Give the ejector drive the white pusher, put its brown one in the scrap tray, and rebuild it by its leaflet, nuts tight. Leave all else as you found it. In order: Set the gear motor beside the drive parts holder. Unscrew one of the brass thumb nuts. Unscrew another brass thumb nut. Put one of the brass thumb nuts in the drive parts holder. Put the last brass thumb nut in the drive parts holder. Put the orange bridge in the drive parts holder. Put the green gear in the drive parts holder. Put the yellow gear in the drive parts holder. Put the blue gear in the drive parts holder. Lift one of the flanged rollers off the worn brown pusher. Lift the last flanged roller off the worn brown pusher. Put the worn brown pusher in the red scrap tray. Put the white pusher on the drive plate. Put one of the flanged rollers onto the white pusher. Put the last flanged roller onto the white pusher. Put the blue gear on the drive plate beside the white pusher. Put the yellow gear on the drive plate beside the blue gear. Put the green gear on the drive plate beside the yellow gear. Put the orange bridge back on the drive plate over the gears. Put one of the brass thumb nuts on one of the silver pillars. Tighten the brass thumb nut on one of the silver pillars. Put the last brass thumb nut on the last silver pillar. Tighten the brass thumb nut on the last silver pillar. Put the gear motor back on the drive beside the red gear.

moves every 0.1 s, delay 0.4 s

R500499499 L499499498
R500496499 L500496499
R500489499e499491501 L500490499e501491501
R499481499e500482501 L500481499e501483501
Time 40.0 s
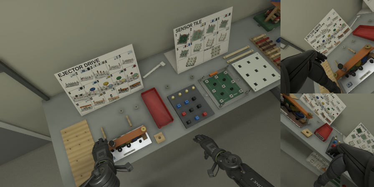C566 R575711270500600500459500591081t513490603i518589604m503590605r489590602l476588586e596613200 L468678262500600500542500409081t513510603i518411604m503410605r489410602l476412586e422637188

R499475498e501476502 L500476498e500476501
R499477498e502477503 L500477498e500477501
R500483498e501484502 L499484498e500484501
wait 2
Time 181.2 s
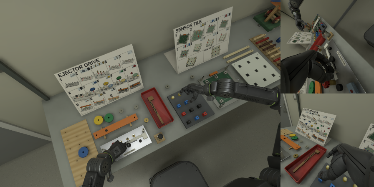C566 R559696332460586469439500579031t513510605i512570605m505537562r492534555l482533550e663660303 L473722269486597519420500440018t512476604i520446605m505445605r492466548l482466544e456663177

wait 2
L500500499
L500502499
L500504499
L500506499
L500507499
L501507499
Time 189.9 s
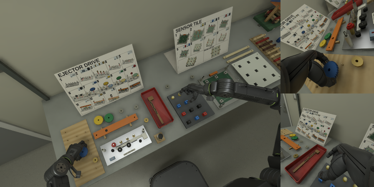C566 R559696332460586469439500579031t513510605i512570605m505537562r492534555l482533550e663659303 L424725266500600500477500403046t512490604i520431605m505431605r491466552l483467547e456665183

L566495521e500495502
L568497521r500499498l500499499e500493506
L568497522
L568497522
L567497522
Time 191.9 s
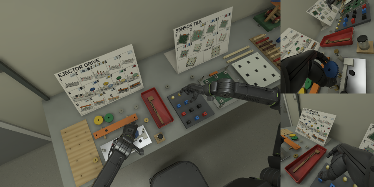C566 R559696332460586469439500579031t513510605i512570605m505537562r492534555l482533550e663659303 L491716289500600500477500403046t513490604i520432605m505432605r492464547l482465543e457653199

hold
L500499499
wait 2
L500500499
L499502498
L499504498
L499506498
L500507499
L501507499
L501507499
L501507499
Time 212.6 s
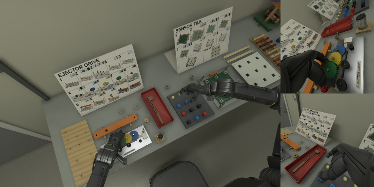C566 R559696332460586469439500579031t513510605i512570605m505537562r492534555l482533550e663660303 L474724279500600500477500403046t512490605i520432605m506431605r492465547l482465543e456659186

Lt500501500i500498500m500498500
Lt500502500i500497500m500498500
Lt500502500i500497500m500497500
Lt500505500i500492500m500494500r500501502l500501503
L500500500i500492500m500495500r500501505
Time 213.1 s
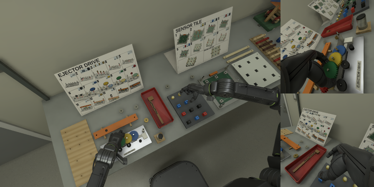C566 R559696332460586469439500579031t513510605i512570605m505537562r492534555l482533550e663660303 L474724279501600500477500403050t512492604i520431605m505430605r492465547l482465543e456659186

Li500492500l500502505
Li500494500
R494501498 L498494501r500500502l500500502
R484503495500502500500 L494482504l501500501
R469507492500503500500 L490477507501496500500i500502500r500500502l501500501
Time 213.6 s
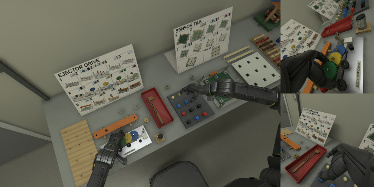C566 R559696332460586469439500579031t513510605i512570605m505537562r492534555l482533550e663660303 L474724279501600500477500403060t512497604i520424605m506424605r492466551l482466545e456659186

R456510489500505500500 L488481509501488500500i500503500
R445513487500506500500e449498518 L485490511500481500500i500504500r500500502l500500502
R439514486500507500500e442499517 L480496514500477501500i500502500
R437515485500507500500e439500514 L476499518500475501500
R436515484501507500500e437503510 L474501519500475501500
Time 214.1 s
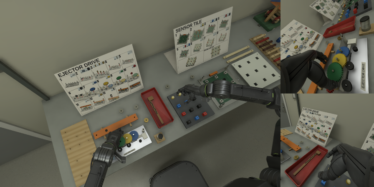C566 R551698330460586470441500581031t513510605i512570605m505537562r492534555l482533550e656660306 L471718282501600500481501402063t512498604i520422605m506424605r492466554l482467549e456658187

R436515484501507501500e434507506 L475501520500475501500e502493524
R436514484501507501500e433510502 L476502519500475501500
R436515483501507501500e431509497 L478502517501475501500
R436515482501507501500 L481505515501476501500
R438516479 L484511512501481501500
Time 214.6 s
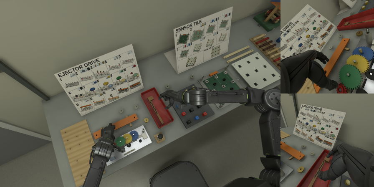C566 R528704326458587473447501585031t513510605i512570605m505537562r492534555l482533550e637659311 L463718288500600500511500401062t512498604i520424605m506424605r492466555l482467550e456656191

R440517476 L487518510
R449524477500502500500 L491520507
R464534482e459522484 L495513504500498500500
R479538489e475522488
R492534495e485520492
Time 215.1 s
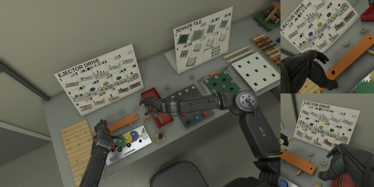C566 R502710319456587477454500589031t513510605i512570605m505537562r492534555l482533550e611663311 L454721295500600500542500409062t512498604i520424605m506424605r492466555l482467550e457655200

R499524498e495515496
R501513499e497509498 L502499499
hold
hold
hold
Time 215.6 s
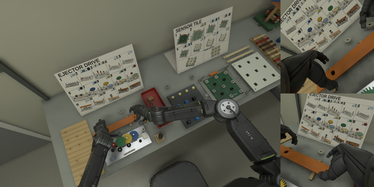C566 R489724314456587477456501590031t513510605i512570605m505537562r492534555l482533550e594672305 L452725296500600500544500410062t512498604i520424605m506424605r492466555l482467550e457656203

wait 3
R502499500 L502499500
hold
hold
R502506500 L502507500t500495500i500505500m500505500
R502513500501500501500 L503514500500500501500
R502517500 L503517500t500495500i500505500m500505500
R502515500 L503514500t500498500i500501500m500501500
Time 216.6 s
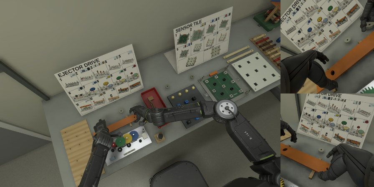C566 R490725314456587478456500590031t513510605i512570605m505537562r492534555l482533550e594673305 L453725296500600500544500410062t512498604i520424605m506424605r492466555l482467550e457657203

Lt501493500i500504500m500503499r500500499l500500499
L502503499t500499500i500501500m500501500r500501500l501500500
Lt500493500i500504500m500504500r500500499l500500499
Lt500501500i500499500m500500501r500500501l500500501
Li500499500
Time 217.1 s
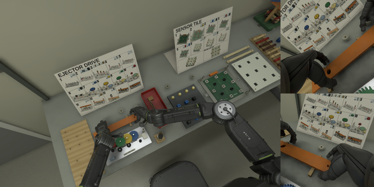C566 R490731314455587478456499590031t513510605i512570605m505537562r492534555l482533550e594677305 L453731296500600500544500410050t513492604i520429605m505429605r492466555l482467550e457659205

Li500499500m500499500
Rt500505500i500495500 Lt500494500i500507500m500507499
Rt500511500i500489500 Lt500488500i500512500m500512499l500500499
Rt500512500i500488500 Lt500488500i500512500m500512500
Rt500508500 Lt500500499i500500499m500499500
Rt501502499i501496499m500500499l500500499 Lt500494499i499501499m500500499r500500499
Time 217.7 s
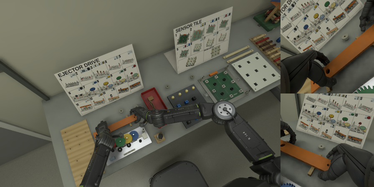C566 R490731314455587478456499590030t513510605i512569605m505537562r492534555l482533550e595677304 L453731296500600500544500410045t513489605i520432605m505432605r492466556l482467551e457659205

Rt501508498i502490498m500500497r500500498l500500498 Lt501488497i499503499m500503498r500500497l501500498
Rt501513496i502486496l501500498 Lt501485497i499506499m500506498
Rt501514497m500500497r500500497l501500498 Lt501487497
R501498499t501516497i502484497m500500497l501501498 L501498500t501486497i499509499m499509498r500500498l500500498
R501496499i502485497r500500498 L501495500r500500498
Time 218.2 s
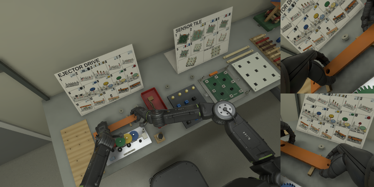C566 R490731314455587478456499590022t513515605i512563606m505537562r492534555l482533550e595677304 L453731296500600500544500410036t513485604i520437605m506437605r492466555l482467550e457659205

R501490499m500500497r500500498l500500498 L501490500r500500498l500500498
R502482499r500500498l500500498 L502482499m500508498r500500498l501499498e501490501
R502473500 L502473499
R502464499m500500498r500500498l500500498e503478503 L502464499t501485497r500500498l500500498
R503459497e502477503 L503459497
R505457493e504474504 L505457494r499500498l500500498
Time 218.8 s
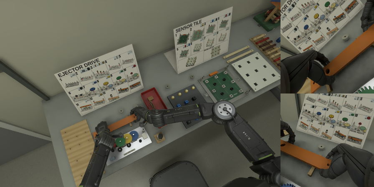C566 R490730314455587478456499590020t513517604i513562606m505537556r492533551l482534546e595676305 L453730296499600500544500410033t513484604i519438605m505438605r492466551l482467546e457658204

R510462486i501484496m500501498r500501498l500501499 L511462486
R517472477 L517471477
R522483469 L522482468r500499499l500499500
R524491464500499500500 L525491464
R525498463e514496505 L525498463
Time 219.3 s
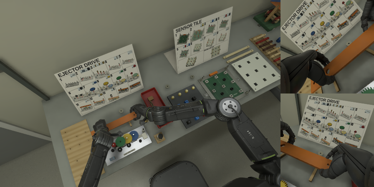C566 R490715313455587479456499590020t513516604i513562606m505537554r492533549l482533544e597666306 L454716295499600500544501410033t513484604i519438605m505438605r492466549l482466543e457652200

R524502465499499500500r500501500l500501499 L524502464499499500500
R520505471 L521504470
R515507480 L515506479
R509507488 L509507488
R504507495r499501499 L504507495
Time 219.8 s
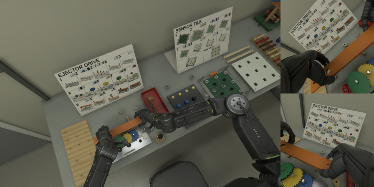C566 R497710302455587479456499590021t513516604i512561605m505538553r492534548l482534543e602664308 L461710284499600501544501410033t513484604i519438605m505438605r492465548l482465543e457653189

R502506498 L502506497
R501505499 L501505499
R502503499
hold
hold
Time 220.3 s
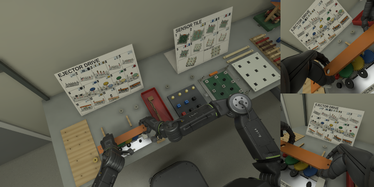C566 R503712294455586478455500589021t513516604i512561605m505538553r492535547l482535542e604665309 L466712276499600500545500411033t513484604i519438605m505438605r492465548l482465543e456656183

L502499499
hold
hold
hold
R501499500 L501499500
R501500500 L501500500
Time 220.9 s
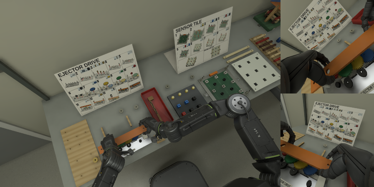C566 R503714294455586477455500589021t513516604i512561605m505538553r491536547l482536542e604666309 L466714276499600500545500411033t513484604i519438605m505438605r492465548l482465543e456656183

R501502500 L501502500
R501505500 L501504499
R501506499 L502506499
R502507499 L502506499
R502507499 L502506499
R502507500 L501506499
R501506500 L501506500
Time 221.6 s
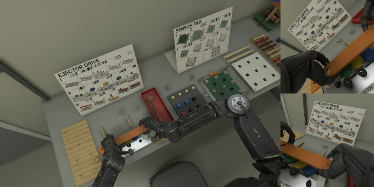C566 R503715294455586477455500589021t513516604i512561605m505538553r491536547l482536542e604667309 L466715276499600500545500411033t513484604i519438605m505438605r492465548l482465543e456657183

R501506500 L501506500
R501506499 L501506500
hold
L502501499
hold
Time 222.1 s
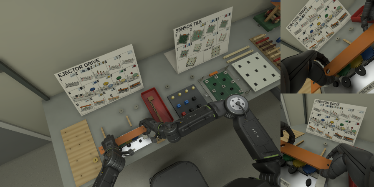C566 R503718294455586477455500589021t512516604i512561605m505538553r491536547l482536542e604669309 L466718276499600500545500411033t513484604i519438605m505438605r492465548l482465543e456658183

hold
hold
Rt501510498i502490498 Lt501490498i500505499m500505498r500499500
Rt500502500i500498500 Lt500498500i500501500m500501500r500499500
Rt500499500i500501500 Lt500501500i500499500m500499500r500501500
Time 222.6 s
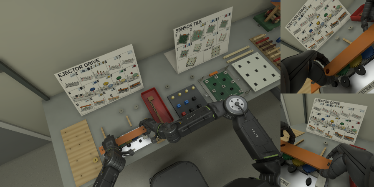C566 R503719294455586477455500589021t512516604i512561605m505538553r491536547l482536542e604670309 L466719276499600500545500411033t512484604i519438605m505438605r492465548l482465543e456658184

Rt500499500i500501500 Lt500501500i500499500m500499500r500501500
R501500500t500498500i500502500 Lt500502500i500498500m500498500
Rt500498500i500502500 Lt500502500i500497500m500497500
Rt500493500i500506500m500499502r500500501l500500501 Lt500504500i500496500m500496500
Rt500495500m500500505r501497503l500498504 Lt500503500m500497500r500500502l500500501
Rm500500505r500498505l500499503 Lr500500503l501502502
Rm500500505r500499503l500499504 Ll500501504
R502495499t501500500m500500504r500500502l500500502e499493500 L501496499r500500505l500501503
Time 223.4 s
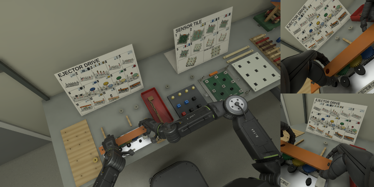C566 R503720294455586477455500589026t512513605i512565605m505538553r491536547l482536542e604670309 L466720276499600500545500411040t512487604i520434606m505434605r492466548l482465543e456658184

R502485500m500499504r500501503l501498503 L500486499
R505473502m500499503l501499503 L495477495r500500504l500500501
R515464508r500501503 L483475485l500500501
R527461515r500500502 L470480474l500500501
R540466524e545478509 L458489466l500500501
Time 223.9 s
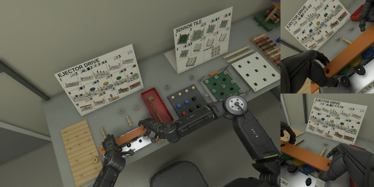C566 R503719294455586477455500589032t512509605i512569605m505537559r492534551l481534547e604670309 L466719276499600500545500411045t512489604i520432606m505432605r492466551l482467546e456658184

R549474530500499500500r500499501e554483508 L453497462501500499500l500500501
R554481533e562488506 L451506461l500500501
R557484535e564491502 L456515463l501500502
R558486536500497500500e565492497 L467528473
R558488536500496500500 L480536483
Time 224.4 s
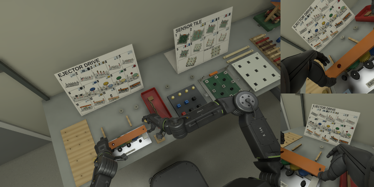C566 R509707298455586478455500589032t513509605i512570605m505536562r492534555l482533550e612662311 L458712269499600500545500411045t512489604i520432606m505432605r492466555l482467548e457660174

R558490536500494499500 L491534492
R558490537500493499500 L498526497
R558491536500492499500 L501514499
R557491535500493500500e552499481
R553492533500493500500
